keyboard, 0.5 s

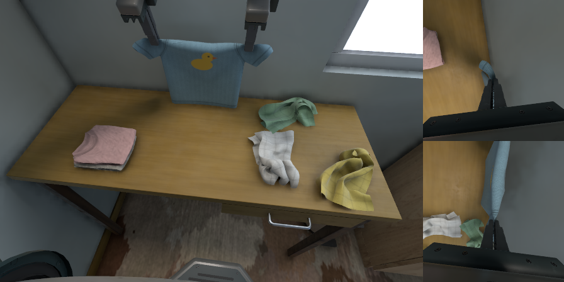R 108 310 578, 4 94 35, 11 -35 93, 4. L -169 308 609, 4 94 34, 11 -35 93, 4. Base. Head 7 53. Camera 1413, 0 80 60, 100 0 0

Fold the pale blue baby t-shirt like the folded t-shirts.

R> a3 f47 s48 k1 x4 L> a4 f48 s48 x4
